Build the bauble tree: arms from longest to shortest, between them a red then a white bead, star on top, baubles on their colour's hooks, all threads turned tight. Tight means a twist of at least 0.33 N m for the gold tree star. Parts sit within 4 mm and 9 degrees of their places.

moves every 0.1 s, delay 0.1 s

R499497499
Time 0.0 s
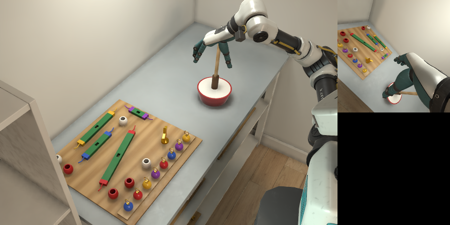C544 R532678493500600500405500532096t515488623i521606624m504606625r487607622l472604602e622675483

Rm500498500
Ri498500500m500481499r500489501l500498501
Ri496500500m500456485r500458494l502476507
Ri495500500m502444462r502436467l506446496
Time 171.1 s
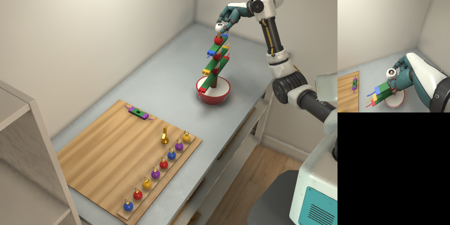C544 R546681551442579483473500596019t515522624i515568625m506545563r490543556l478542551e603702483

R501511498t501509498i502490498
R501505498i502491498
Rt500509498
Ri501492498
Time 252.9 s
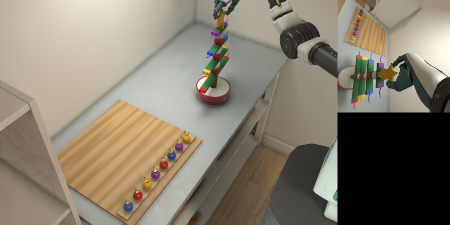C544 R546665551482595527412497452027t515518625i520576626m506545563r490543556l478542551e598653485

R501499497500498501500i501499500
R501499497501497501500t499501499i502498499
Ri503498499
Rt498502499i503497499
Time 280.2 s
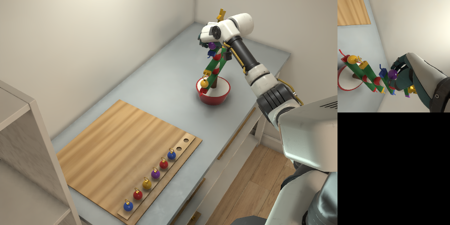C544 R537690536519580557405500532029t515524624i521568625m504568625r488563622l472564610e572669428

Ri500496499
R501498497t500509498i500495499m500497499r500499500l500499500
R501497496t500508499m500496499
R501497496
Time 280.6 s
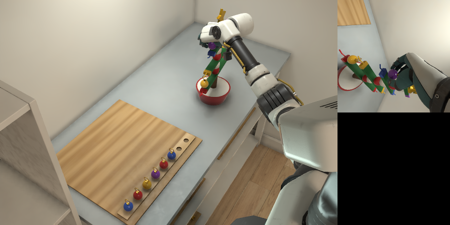C544 R537690536519580557405500532028t515525624i521568626m504568625r488562622l472564610e572669428

hold
hold
Rt500507498i500496499
Rt500506498i500497499m500497499
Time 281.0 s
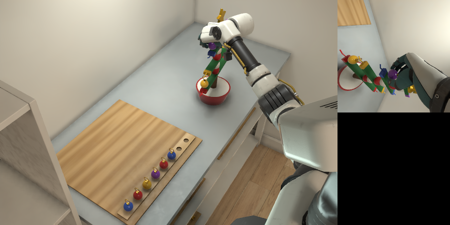C544 R537690536519580557405500532028t515525624i521568626m504568625r488562622l472564610e573669428

Rt500503500i500498500m500499500
Rt500500501i499500500m501500500
Rt500498500i500502500m500502500r500502500l500502500
Rt500496500i500504500m500504500r500505500l500505500
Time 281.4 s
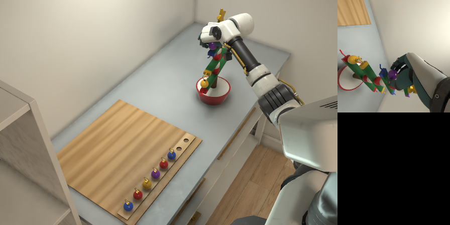C544 R537690536519580557405500532031t515523625i521568626m504569625r488562622l472564610e573669428

Rt500491499i500512500m500511500r500513500l500515500
Ri500510500m500509500r500512500l499516500
Rt500495500i500506500r500511500l500512499
Rt500499500r500506500
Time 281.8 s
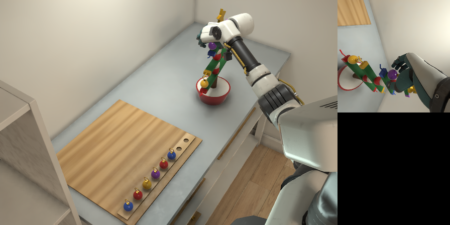C544 R537690536519580557405500532049t515515624i521579626m504578625r488576622l472580610e573669428

hold
hold
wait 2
R499497494
R497495487
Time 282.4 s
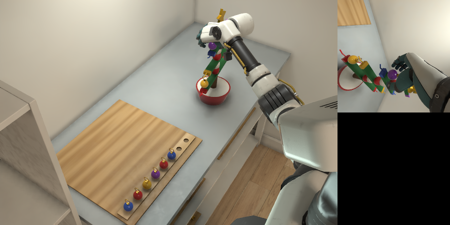C544 R537690535519580557405500532049t515515624i521579626m504579625r488579622l472582609e573669428

R495493479
R493492471
R490495467499501500500
R486503466497502501500
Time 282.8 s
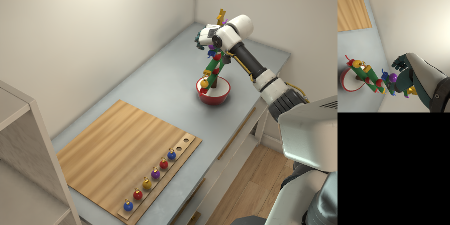C544 R534688526520580557405500533049t515515624i521579626m504579625r488579622l472582609e584673425

R482512464495503502500
R479520460
R476523456497502501500
R476525454
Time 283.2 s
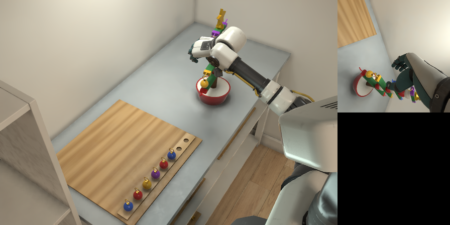C544 R526696510520583553407500536049t515515624i521579626m504579625r488579622l472582609e590678421

R476524453498501501500
R476526453
R476527455498501500500
R476530456498501500500
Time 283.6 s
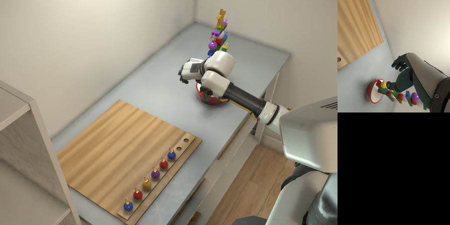C544 R517707492520584551407500537049t515515624i521579626m504579625r488579622l472582609e589689413

R476531457
R477532457499501501500
R478534458498501501500
R479535459498501500500
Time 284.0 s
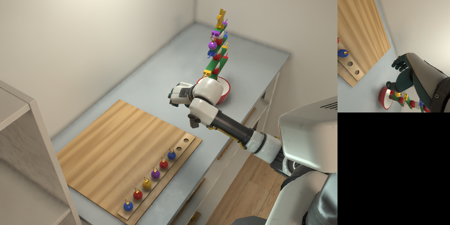C544 R507720475520585549408500538049t515515624i521579626m504579625r488579622l472582609e580705399

R479536461498501500500
R480537462
R482535467499501500500
R486532474499501500500
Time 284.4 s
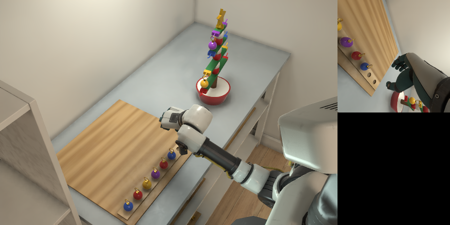C544 R500735461520586547408500540049t515515624i521579626m504579625r488579622l472582609e570715382

R491528484
R496522492
R499514497500500501500
hold
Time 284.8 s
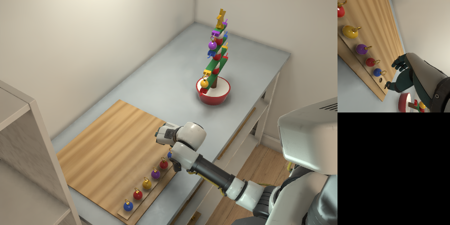C544 R497745456521587546408500540049t515515624i521579626m504579625r488579622l472582609e568718375

R500500499
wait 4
R500498501
hold
hold
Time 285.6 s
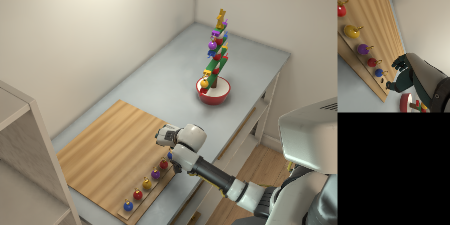C544 R497745457520587546408500540049t515515624i521579626m504579625r488579622l472582609e568718375

hold
R499505499l500499500
R499512499
R499522499
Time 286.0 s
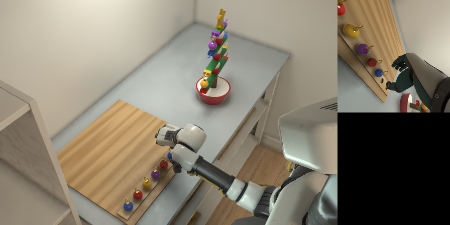C544 R497748457520587546408500540049t515515624i521579626m504579625r488579622l472581609e568718375

R499527500
R499527499
R499523499
R500516499
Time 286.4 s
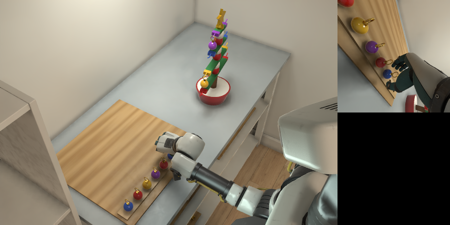C544 R497758457520587546408500540049t515515624i521579626m504579625r488579622l472581609e567718373

R500511499
R500505499
hold
hold
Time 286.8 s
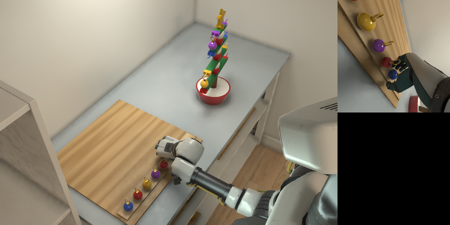C544 R497762457520587546408500540049t515515624i521579626m504579625r488579622l472581609e567718372

hold
Rt500512500i500488499m500489500r500489500l500494500
Rt500504500i500497499m500499500r500494500
Rt501508499i500495499m500498500r500495500l500494500
Rt500503500i500495500m500495500r500496500l500494500
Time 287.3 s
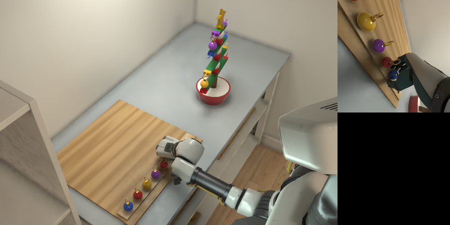C544 R497762457520587546408500540038t515521624i521573625m504575625r488572622l472575609e567718372

Ri500496500m500495500l500495500
Rt500502500i500496500m500495500
Rt500501500i500499500m500501500r500497500l501496500
Rt500505499i500497500m500500499
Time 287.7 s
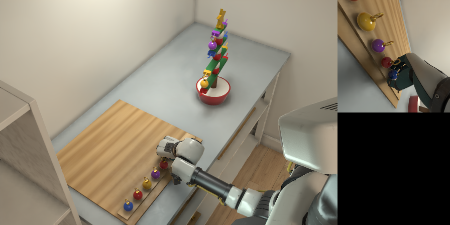C544 R497762457520587546408500540031t515524624i521570625m504570625r488567622l472570609e567718372

Rt501509498i500495499m500499499
hold
Ri500494499m500498500
Rt500505499m500497500r500498500l500499500
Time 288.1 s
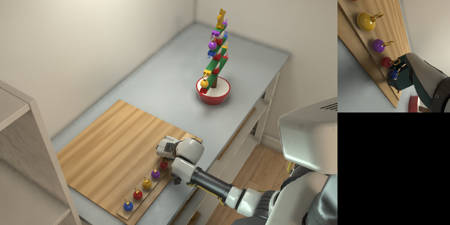C544 R497762457520587546408500540028t515527624i521570625m504570625r488566622l473567609e567718372

R500495499
R500488499
R500477500t500504499
R502466502t500506499m500497499r500499500l500499500
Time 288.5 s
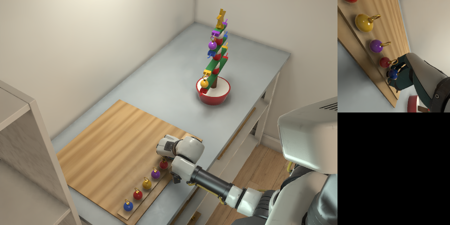C544 R497758457520587546408500540028t515526624i521568626m504570625r488564622l473566609e568718373

R505459508
R508457515
R512456523500499500500
R515456528
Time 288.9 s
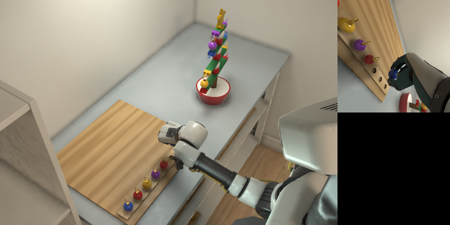C544 R500742463520587546408500540028t515526624i521568626m504569625r488563622l473566609e571715382

R517456532500498499500
R518457533
R519459535500498500500
R520462536
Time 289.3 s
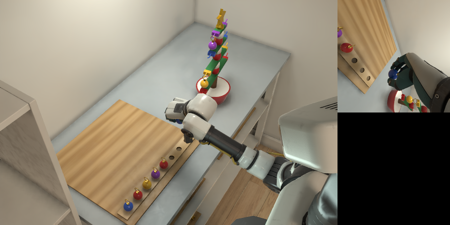C544 R507725476519586546407501537028t515526624i521568626m504569625r488563622l473566609e580705399

R521465539500499500500
R522469540500499500500
R523472542500498500500
R524476544
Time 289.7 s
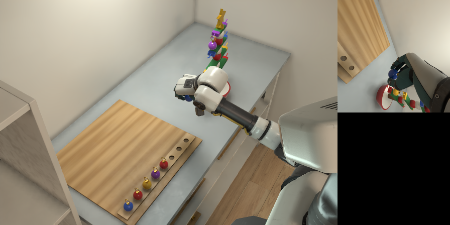C544 R516713493518587546407501536028t515526624i521568626m504569625r488563622l473566609e587691413

R525478545
R525479545501498501500t501508498i499494498m500497499
R523482542501497500500t501510498m500496499
R521486538501496500500
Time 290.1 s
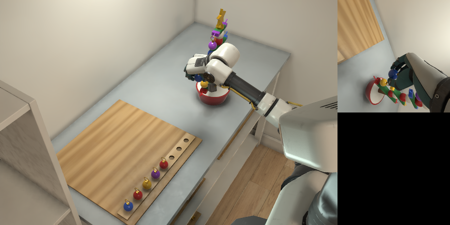C544 R526706511517587547406500533028t515526624i521568625m504569625r488563622l473566609e587680420

R516492529500496500500
R511498520i500494499
R506502510
Rt501506499i500496499m501498499
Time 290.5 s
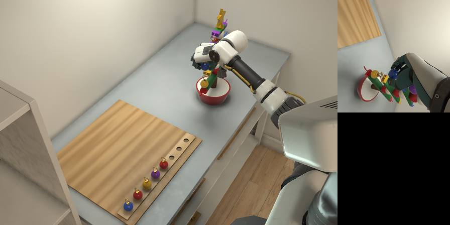C544 R530705521515587547405500530027t515526624i521568625m504569625r488563622l473566609e582677423

R501499499
R500498498501500500500
hold
hold
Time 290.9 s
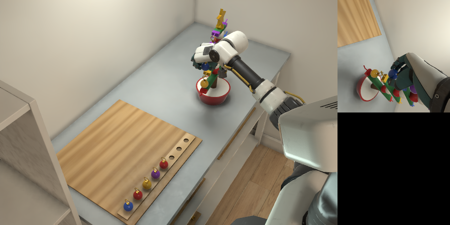C544 R530705521515587548405500530028t515525624i521568625m504569625r488563622l473566609e582677423

hold
hold
R501497498
R501497497
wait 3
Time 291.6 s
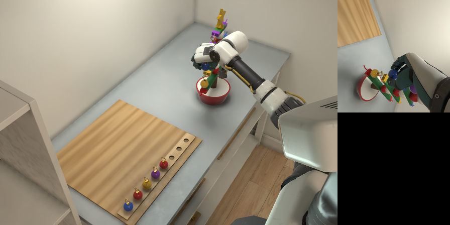C544 R531705521515587548405500530028t515525624i521568625m504569625r488563622l473566609e583677423

R502499504
R505501509
R506503512
R507503512
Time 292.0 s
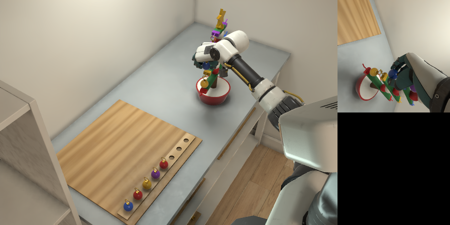C544 R532706525515587548405500530028t515525624i521568625m504569625r488563622l473566609e579676424

R506502511
R506502509
R504503505
R503504501
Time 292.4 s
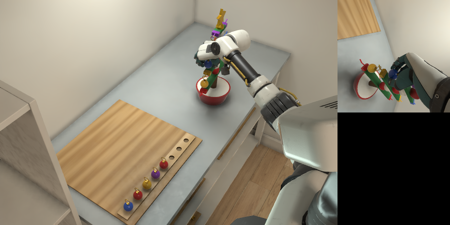C544 R534708529515587548405500530028t515525624i521568625m504569625r488563622l473566609e575674425

R501502499
hold
hold
hold
Rt500503500i500498500m500499500
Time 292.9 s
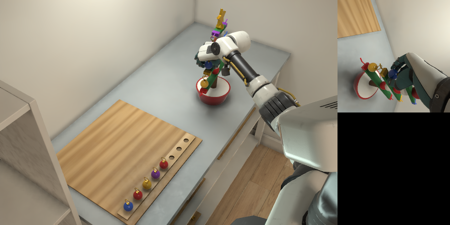C544 R535709529515587548405500530028t515525624i521568625m504569625r488563622l473566609e574674425

Rt500499500i500499500m500499500
Rt500498500i500502500m500502500r500502500l500502500
Rt500496500i500504500m500505500r500505500l500505500
Rt500491500i500510500m500510500r500514500l500513500
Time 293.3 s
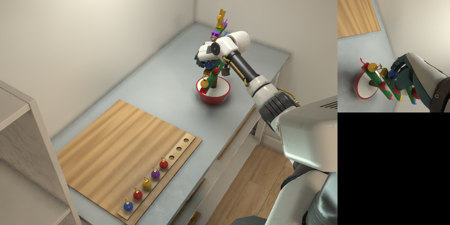C544 R535709529515587548405500530033t515523624i521570625m504571625r488565622l473567609e574674425

Rm500507500r500514500l500512500
Rt500495500l500509500
Rl500504500
Rl500502500
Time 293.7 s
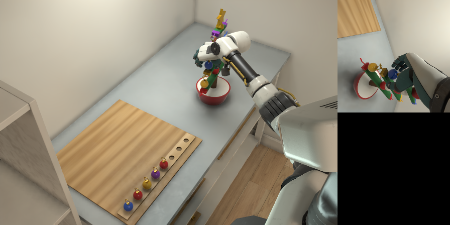C544 R535709529515587548405500530048t515515624i521578625m504579625r488579622l473581609e574674425

Rm500501501
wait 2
R499496494
R498494488
R496491480
R494488474
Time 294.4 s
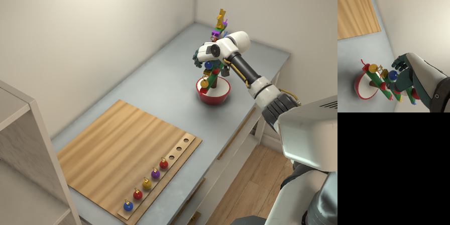C544 R533708526515587548405500530048t515515624i521578625m504579626r488579622l473581609e579676424

R489490467500501500500
R483497460500503500500
R476505454500504500500
R473508452
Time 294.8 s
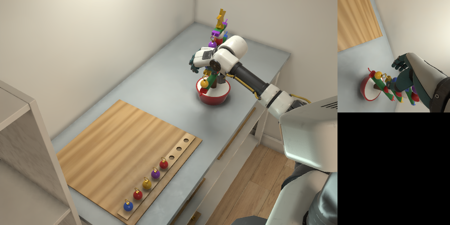C544 R527707511517586548406500533048t515515624i521578625m504579626r488579622l473581609e590680420

R472510451499502500500
R473510451499502500500
R473511452
R473512452500501500500
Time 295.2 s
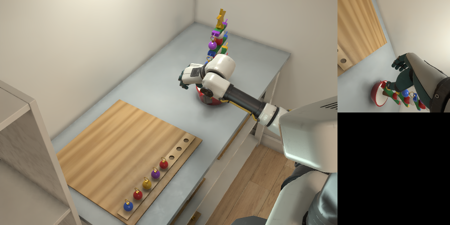C544 R516711492518586547406500535048t515515624i521578625m504579626r488579622l473581609e590690413

R473515453500501500500
R473518452500501500500
R473520454500501500500
R474522455500501500500
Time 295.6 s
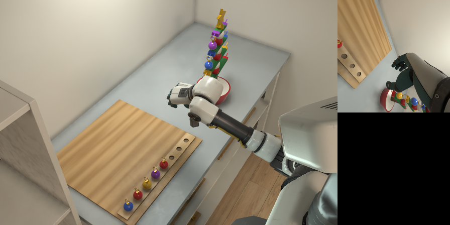C544 R506719474518586547407500537048t515515624i521578625m504579626r488579622l473581609e579705400

R475525456500502500500
R476527456
R477528459500502500500
R478530461
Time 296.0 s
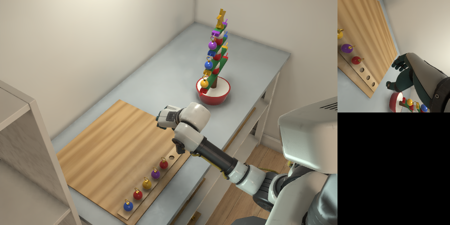C544 R496730456519586546408500539048t515515624i521578625m504579626r488579622l473581609e566716379

R481529467500501500500
R486528475
R491524484
R496520492
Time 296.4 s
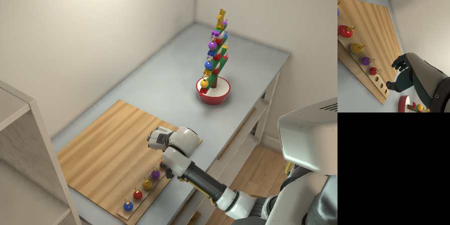C544 R490741446520586546408500540048t515515624i521578625m504579626r488579622l473581609e560719365

R498513497
R500505499
R500500499
hold
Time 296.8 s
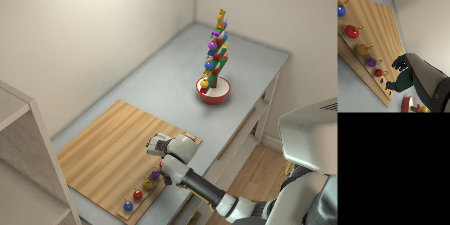C544 R490745446520587546408500540048t515515624i521578625m504579626r488579622l473581609e560720364

hold
hold
R500498499500501500500
R500499500
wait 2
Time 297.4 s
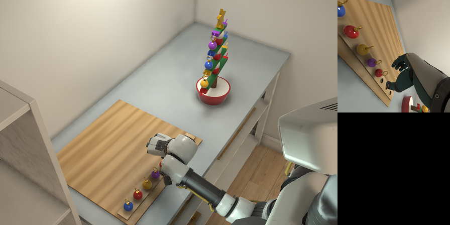C544 R490745446520587546409500541048t515515624i521578625m504579626r488579622l473581609e560720364

hold
R499504499
R499511500
R499521500
R500527500500499499500
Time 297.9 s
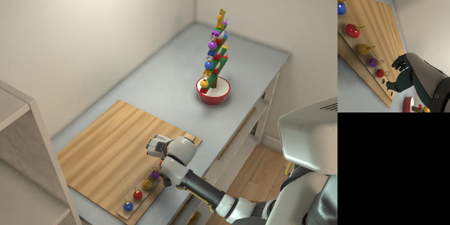C544 R489750446520587546409500540048t515515624i521578625m504579626r488579622l473581609e560720364

R500527500
R500523499500500500500
R500516499
R500511499
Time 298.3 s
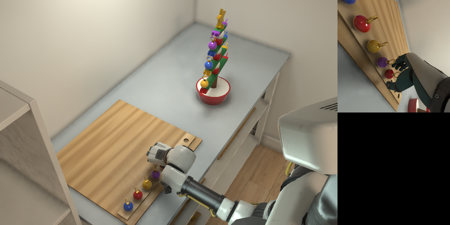C544 R490760446520587546408500540048t515515624i521578625m504579626r488579622l473581609e561720363

R499505499
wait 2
R500498499
hold
Rt500511500i500489500m500488500r500488500l500489500
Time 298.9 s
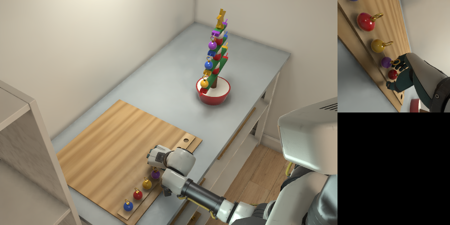C544 R489761446520587546408500540048t515515624i521578625m504579626r488579622l473581609e561720363

Rt500504500i500498500m500498500r500494500l500494500
Rt500504500i500497500m500496499
Rt500504500i500495500m500495499r500496500l500496500
Rt500504500i500495500m500494500
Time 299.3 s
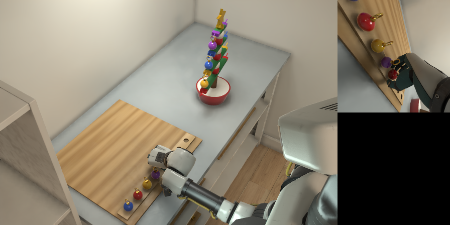C544 R489762446520587546408500540036t515522625i521573625m504572625r488572622l472573609e561720363

Rt500504500i500495500
Ri500499500m500501500r500496500l500496500
Rt500507498i500496499m500500499
Rt501511497i500494498m500498498
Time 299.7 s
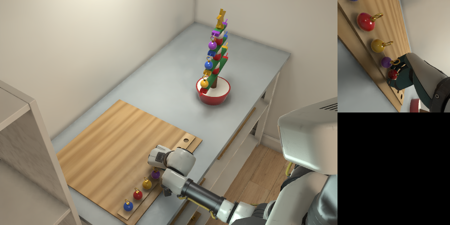C544 R489761446520587546408500540030t515524624i521570626m504570625r488566622l472568609e561720363

Rm500497499
R500494499t501509498i499492498m500496499r500499500l500499500
R500486499t500506499i499493499
R501476502t500505499i499494499
